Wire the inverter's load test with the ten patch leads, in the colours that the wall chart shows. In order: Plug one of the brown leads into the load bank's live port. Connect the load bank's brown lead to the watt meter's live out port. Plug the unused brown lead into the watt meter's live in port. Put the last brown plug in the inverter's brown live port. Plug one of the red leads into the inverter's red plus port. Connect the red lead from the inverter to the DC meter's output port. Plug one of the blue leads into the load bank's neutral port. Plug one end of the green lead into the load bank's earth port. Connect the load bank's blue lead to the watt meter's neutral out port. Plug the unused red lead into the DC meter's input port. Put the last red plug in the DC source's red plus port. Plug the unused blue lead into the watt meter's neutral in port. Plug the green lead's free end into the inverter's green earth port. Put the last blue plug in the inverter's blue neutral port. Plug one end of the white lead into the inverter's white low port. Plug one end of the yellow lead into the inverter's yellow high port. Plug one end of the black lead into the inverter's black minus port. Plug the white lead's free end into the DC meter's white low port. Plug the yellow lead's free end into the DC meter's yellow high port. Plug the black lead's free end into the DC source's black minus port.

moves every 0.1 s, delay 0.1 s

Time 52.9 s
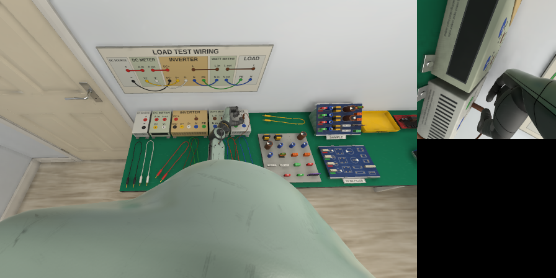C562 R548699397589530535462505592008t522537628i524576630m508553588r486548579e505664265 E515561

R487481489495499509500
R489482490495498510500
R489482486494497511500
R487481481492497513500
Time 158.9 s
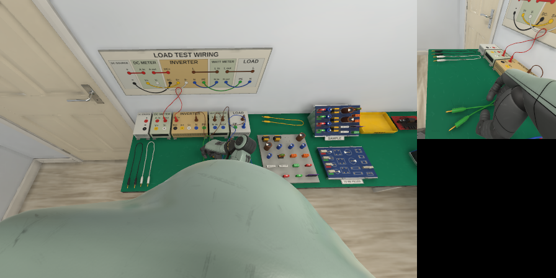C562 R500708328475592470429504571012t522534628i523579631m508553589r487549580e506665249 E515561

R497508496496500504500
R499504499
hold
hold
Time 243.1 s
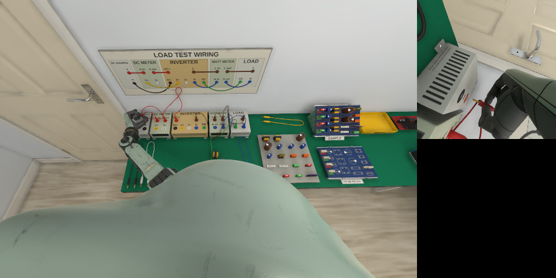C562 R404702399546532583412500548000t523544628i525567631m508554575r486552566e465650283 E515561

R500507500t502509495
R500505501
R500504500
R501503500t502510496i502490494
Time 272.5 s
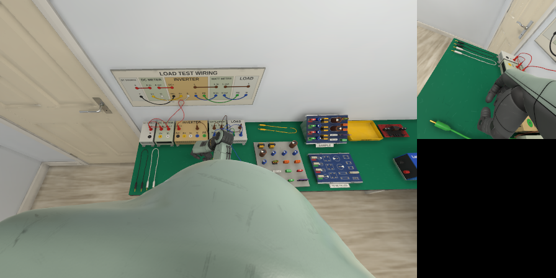C562 R491728337501598480406508533004t523540629i524573630m508552589r486548580e506665258 E515561

R500513487487495509500
R500512490489496508500
R499511492492497506500
R499510495494497504500
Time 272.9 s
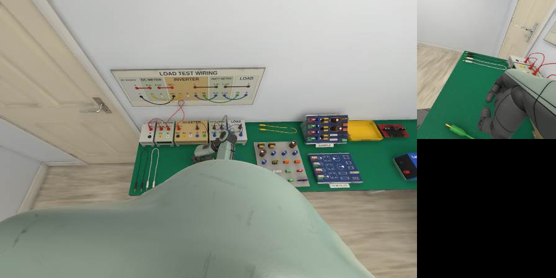C562 R490734331491592463403500526004t523540629i524573630m508552589r486548580e509663266 E515561

R500507498496498503500
hold
R500500500
hold
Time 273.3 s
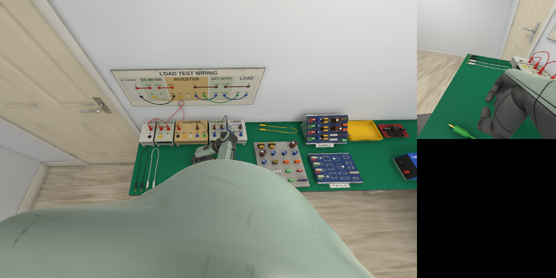C562 R490735331489591460403499524004t523540629i524573630m508552589r486548580e509663269 E515561

hold
R506505491
R513512482500501499500
R516518476
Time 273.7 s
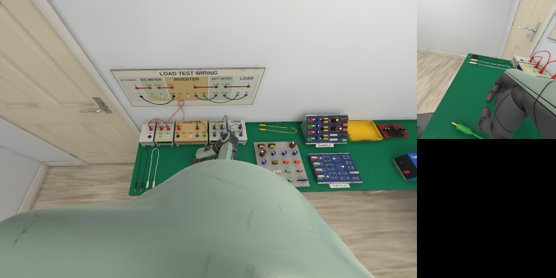C562 R494739325490591461403500525004t523540629i524573630m508552589r486548580e510663266 E515561

R517521475
R512523482500500499500
R507523490
R503518496
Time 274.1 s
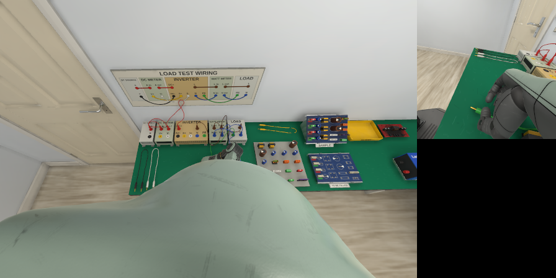C562 R498748319490591461403500526004t523540629i524573630m508552589r486548580e510664263 E515561

R501513499
R500509500
R500506500
hold
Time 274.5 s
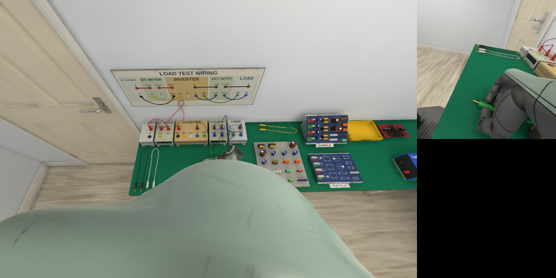C562 R499752318490591461403500525003t523540629i524573630m508552589r486548580e511663265 E515561

hold
hold
Ri500498500
Rt500504500i501495500
hold
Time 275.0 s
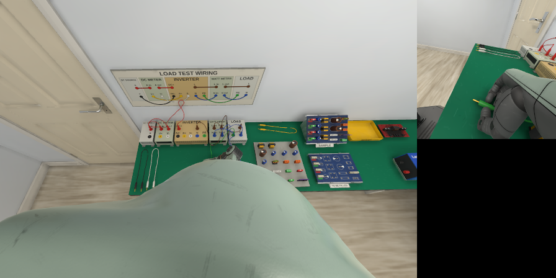C562 R499753318490591461403501525000t523542629i525570631m508552589r486548580e511663265 E515561

Rt500504500i501495500
Rt500502498i500497498
Rt501511494i502489493m500500497r500501497
Rt503519489i504482488m500500496r500500496
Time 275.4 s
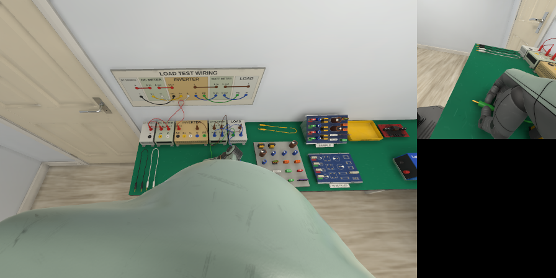C562 R499752318490591461403501526000t523544628i525568630m508553588r486548579e511663265 E515561

Rt503521488i504481487
Rt503521488i505479487m500500496r500500497
Rt502517491i504482489m500500496r500500497
Rt502513494i503486492m500500496r500500497
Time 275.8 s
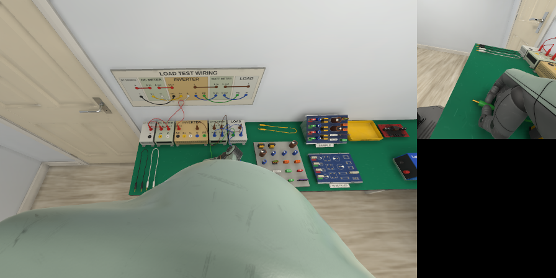C562 R499752318490591461403501526000t523545628i525568630m508553583r486549574e511663265 E515561

Rt501509496i502490495m500500496r500501497
Rm500500496r500501497
Rm500500496r500501497
hold
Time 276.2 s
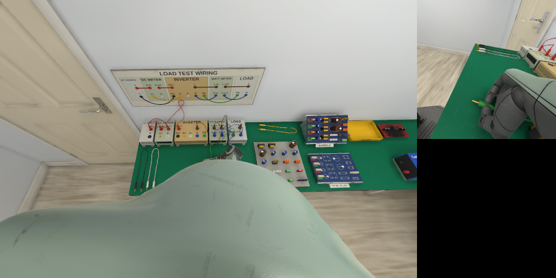C562 R499752318490591461403501526000t523544628i525568631m508553577r486550570e511663265 E515561

Rm500501498r500501497
hold
R500500499500501500500
R500496500502501499500t501509496r500501499
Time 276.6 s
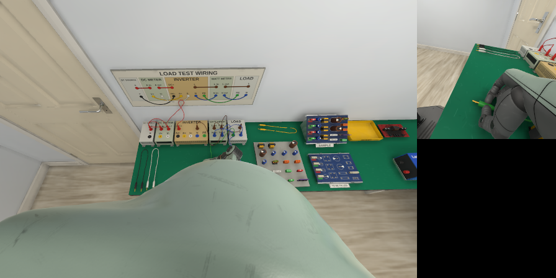C562 R499752318490591461403501526000t523544628i525568631m508554576r486550568e511664264 E515561

R500490500505502497500
R498485502507503495500
R497481504509503494500t501510495i502490494
R495477508511504492500t501511494i502489493
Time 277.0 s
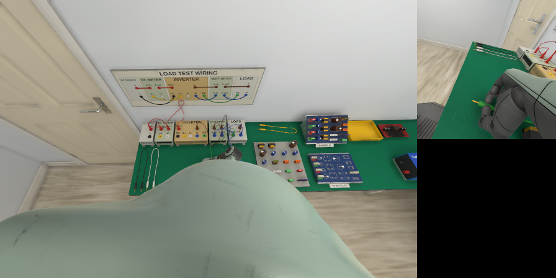C562 R498746320495596471405504530000t523544628i525567631m508554576r486551567e507665254 E515561

R493476511512505491500t502513493i503486492
R492476513513505492500t502516492i503485490
R493476515514505492500t503518490i504483488
R493478517514505491500t503520489i504481487
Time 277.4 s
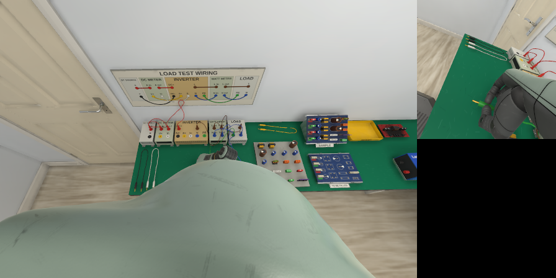C562 R496734328509599493409511540000t523545628i525567631m508554576r486551567e503665241 E515561

R493480519513505491500t503520488i504480486
R494482520513504491500
R495484522514504491500t503518489i504481487
R496486523514505491500t502515492i503484490m500501499r500501500
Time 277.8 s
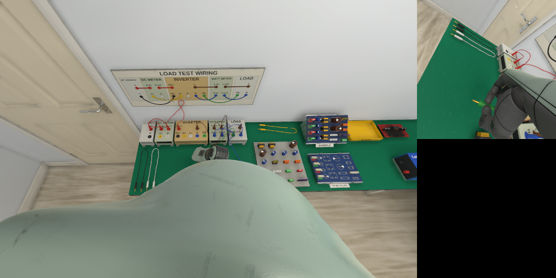C562 R494727336522597510413515548000t522544628i525567631m508554576r486551567e504665235 E515561

R496486523514505491500t503517490i504483488
R496487524514505491500t503519489i504481487
R497488524513505491500t503520488i503480486
R497489525513505491500
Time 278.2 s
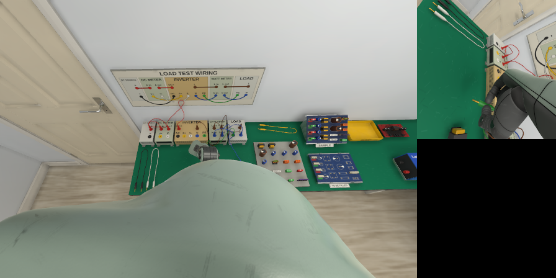C562 R493720350539588528421516559000t523545628i525567631m508555575r486552567e505665234 E515561

R498490526514505491500
R499491526514504491500m500499501
R499492526514504491500
R500494527514505491500
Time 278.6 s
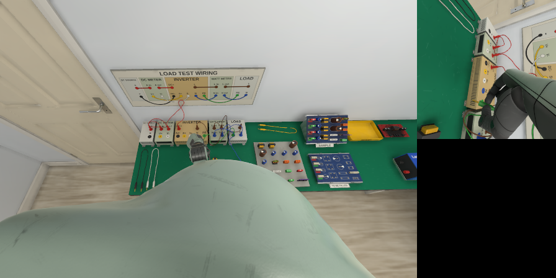C562 R493715362552574542428513568000t523545628i525567631m508554576r486552567e507665236 E515561

R501496527514505490500
R502498527514505490500
R502499527513505491500
R503501525512504492500
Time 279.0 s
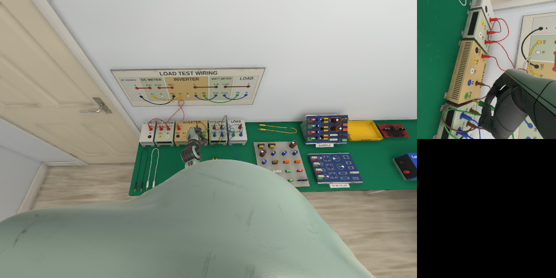C562 R494713375565556551435508575000t523545628i525567631m508554576r486552567e505665243 E515561

R504502524512504492500
R505505522511504492500
R504507519510504492500
R503509516509503493500
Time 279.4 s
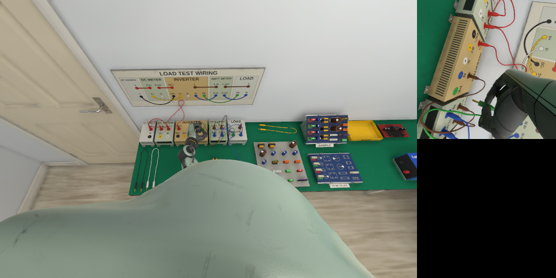C562 R496714383573541554440503580000t523545628i525567631m508554576r486552567e503665251 E515561

R502511510508503495500
R501510505506502496500t503519489
R500505502
hold
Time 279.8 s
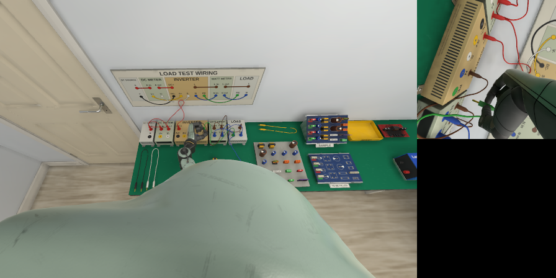C562 R496718386577532555442500581000t523544628i525567631m508554576r486552567e501665256 E515561

Rt502515491i503484489m500501499r500500499
Rt501511494i502488492m500501498
R500503500t501508496i502490494
R500511500500500501500
R500517500499500502500m500500501r500500501
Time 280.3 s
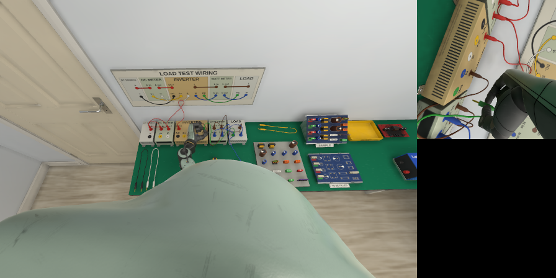C562 R496719386577532555442499581000t523544628i525567631m508555574r486552566e500665257 E515561

R500519501499500502500
R500517501499500502500
R500513500
R500508500
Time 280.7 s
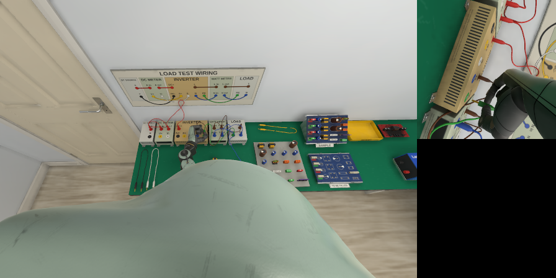C562 R496727386576535555442499581000t523544628i526567631m508555575r486552567e499664260 E515561

R500505500
R500505500
R500504500
R500504499t502509495
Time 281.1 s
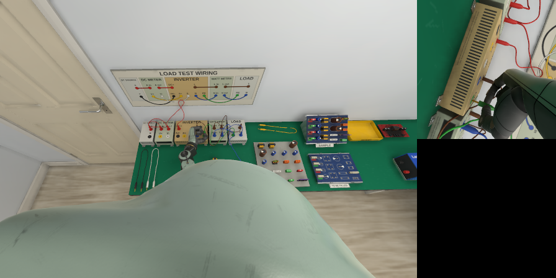C562 R496729387576535555442499581000t523544628i526567631m508555575r486552567e499664261 E515561

R500505499t502512494i501487492
R500506499t503514493i502485490
Rt504517491i503484489
Rt505519490i504482487
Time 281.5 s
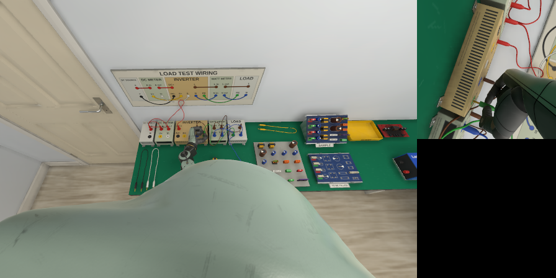C562 R496730387576535555442499581000t521544628i525567631m508555575r486552567e498664262 E515561

Rt505521489i504480486
hold
hold
R501497500i504479485
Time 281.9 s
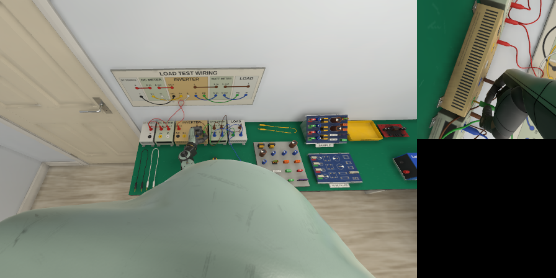C562 R496730387576535555442499581000t522545628i525568631m508555575r486552567e498664262 E515561

R500489499
R500483498t505518489i504481486
R500481499t503514492i503484489m500500499r500500499
R500488501t503510495i502488492m500500498
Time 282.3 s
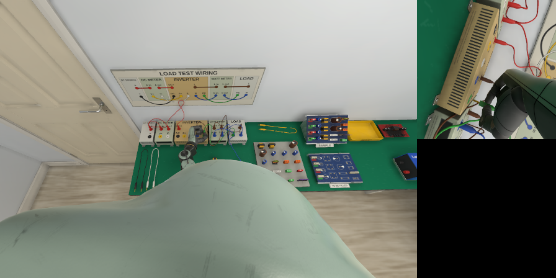C562 R496725386576535555442499581000t523545628i525567631m508555575r486552567e500665258 E515561

Rt502508497i502490494m500500499
Rt502508496m500500501
Rr500500501
R500499499
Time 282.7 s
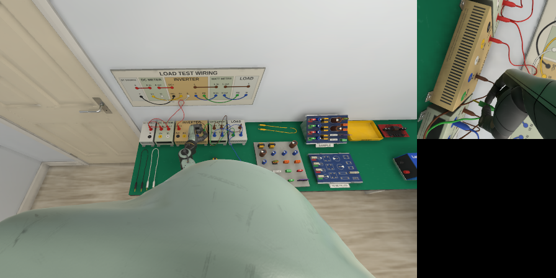C562 R496723386576535555442499581000t523544628i525567631m508555575r486552566e500665258 E515561

hold
R500501500
R500506500
R500511499500499500500
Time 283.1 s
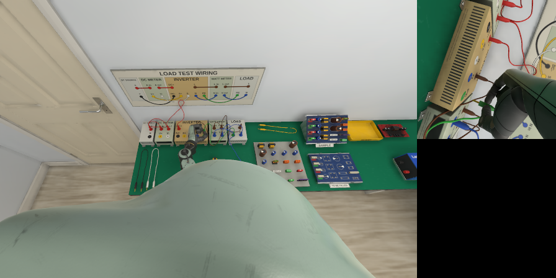C562 R496724386576535555442499581000t523544628i525567631m508555575r486552567e500665258 E515561

R500511499
R500509499
R500507500
R500505500
